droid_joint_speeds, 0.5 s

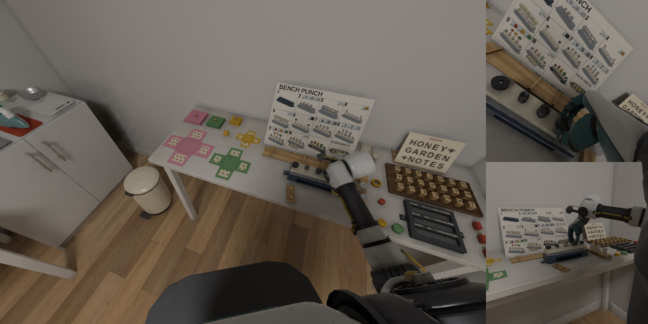R joints 4 32 97 10 -67 37, 465 -456 884, 3 -1 -100, 86 -50 3, 23, tips 16 26 124, 25 64 125, 6 64 125, -11 42 56, -22 41 51. Torso joints 419. Base. Camera 69 -18 1517, 63 -10 -77, -17 -99 0

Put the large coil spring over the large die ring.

[0.00, 0.00, 0.00, 0.00, 0.01, 0.00, 0.63, -0.003, -0.041, 0.007, 0.003, 0.034, 0.005, 0.000, 0.024, 0.003, 0.001, -0.002, 0.003, 0.000, 0.000, 0.000, 0.000, 0.000, 0.000, 0.000]
